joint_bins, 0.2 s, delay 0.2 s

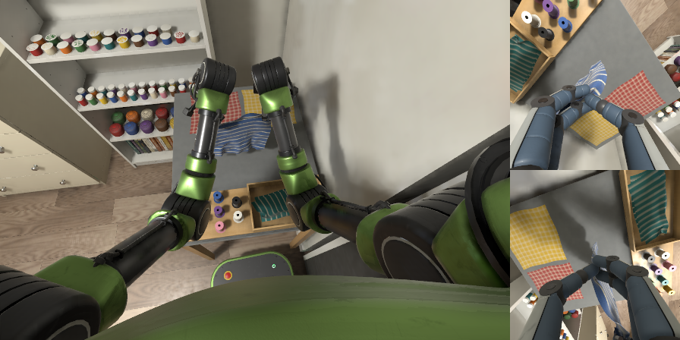R joints -12 20 111 -18 -93 -162, 589 -151 295, 0 -3 -100, -97 23 -1, 0, tips 0 -3 142, 12 5 145, -12 7 143. L joints -26 28 98 -37 -102 -131, 598 41 294, 1 0 -100, 79 61 1, 0, tips 0 -5 139, 12 -15 145, -12 -5 143. Torso joints 703. Base. Camera 96 -12 907, 43 -8 -90, -18 -98 0

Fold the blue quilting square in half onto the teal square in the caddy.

131 123 134 124 127 125 0 128 128 128 128 128 128 128 128 128 122 129 128 129 126 128 0 128 128 128 128 128 128 128 128 128 128 128 128 128
